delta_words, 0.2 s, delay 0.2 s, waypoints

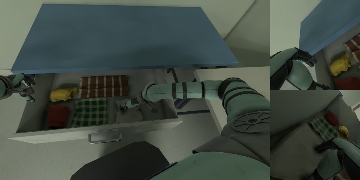R 29 658 250, 0 100 0, -99 0 -11, 81, tips 13 -11 103, 18 86 105, 4 89 105. L -346 421 221, 0 100 0, 39 0 -92, 58, tips 12 -4 104, 18 -75 106, 4 -75 105. Base. Head -24 50. Camera 1294, 7 86 50, 100 -8 0

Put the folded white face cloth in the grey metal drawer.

R left 2 down 2 tipaway 0t500500500i501502499m499497500 L right 0 tipaway 1 close 1t500500500m499499500 B500500500
